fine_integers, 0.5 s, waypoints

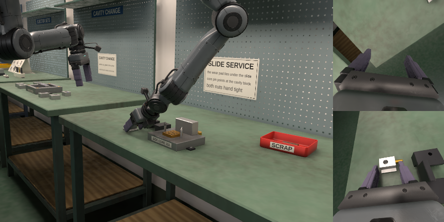R 309 -101 21, 49 61 -62, 78 -62 0, 56. L 426 164 179, 11 -13 -98, -99 -6 -10, 94. Base. Camera -834 -458 336, 96 19 -20, 20 -98 2
30853,-10084,2125,-22786,-11010,-11082,5566,42610,16373,17947,22534,-21381,2678,9400,0,0,0

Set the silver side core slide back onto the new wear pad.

30870,-10057,2133,-22793,-11010,-11075,3376,42611,16371,17953,22534,-21380,2679,9400,58,-17,7
